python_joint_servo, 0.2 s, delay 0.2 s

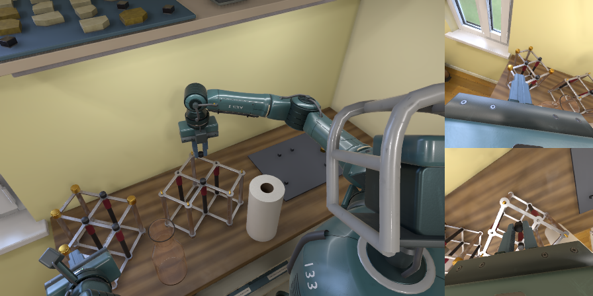R joints 84 39 -74 74 -98 101 78, 557 -257 217, -1 0 -100, -69 -72 0, 18. L joints 87 67 -81 124 50 -50 -128, 537 205 318, 82 -30 -49, -34 -94 1, 0. Torso joints 326. Base. Camera 123 308 906, 38 -62 -69, -85 -52 -1
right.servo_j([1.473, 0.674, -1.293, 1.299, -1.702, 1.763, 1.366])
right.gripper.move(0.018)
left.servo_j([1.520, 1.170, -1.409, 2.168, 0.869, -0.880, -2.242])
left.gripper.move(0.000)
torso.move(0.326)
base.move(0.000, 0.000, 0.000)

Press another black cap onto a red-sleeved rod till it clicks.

right.servo_j([1.493, 0.433, -1.319, 1.064, -1.740, 1.727, 1.371])
right.gripper.move(0.000)
left.servo_j([1.520, 1.169, -1.409, 2.168, 0.868, -0.880, -2.241])
